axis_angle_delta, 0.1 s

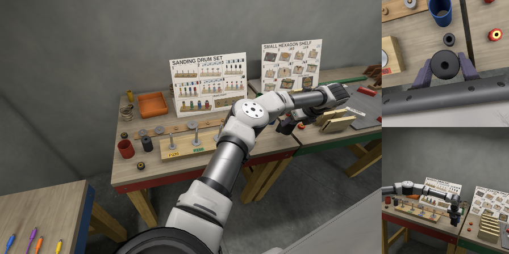R 558 -656 105, 38 -7 -92, -18 -98 0, 51. Base. Head -24 46. Camera 244 -33 628, 64 -28 -72, -40 -92 0

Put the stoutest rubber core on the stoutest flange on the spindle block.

position: 1.1 2.6 5.0; rotation: 0.72 0.20 0.66 0.1; gripper: 4.7
